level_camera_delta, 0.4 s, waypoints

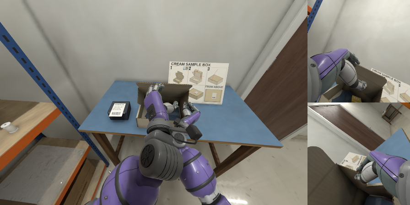R 179 365 412, -7 -3 100, 100 -2 7, 0, tips 15 39 124, 21 51 126, 4 51 124, -13 50 122. L 52 228 301, 50 32 80, 65 47 -59, 62, tips 15 -8 124, 21 -86 125, 4 -85 125, -13 -86 122. Base. Head -6 41. Camera 532, 0 65 76, 100 0 0

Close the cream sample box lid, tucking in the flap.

R498502501498498501500t501529487i498481491m500494497r501496498 L550450500492522527501t500501500i500499499m500500500r500500500 B501500500 E501500
